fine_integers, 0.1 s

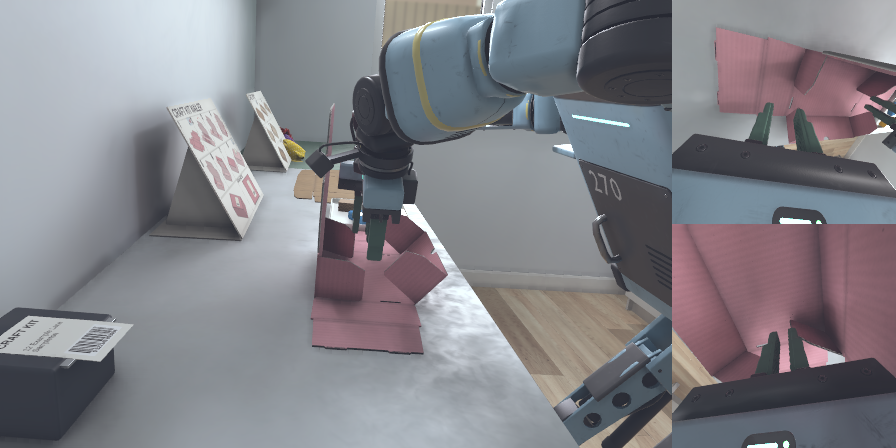R 494 -182 69, 5 -1 -100, 100 -4 5, 13. L 496 84 121, -2 -34 -94, -3 -94 34, 30. Base. Camera 573 792 343, -3 -96 -27, -100 1 6
49376,-18190,6928,22308,21526,464,1333,49622,8374,12132,27994,-389,-153,2954,0,0,0

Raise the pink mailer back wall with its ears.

49367,-18192,6767,22324,21547,432,1338,49640,6798,12330,27958,-407,-158,3541,17,1,1
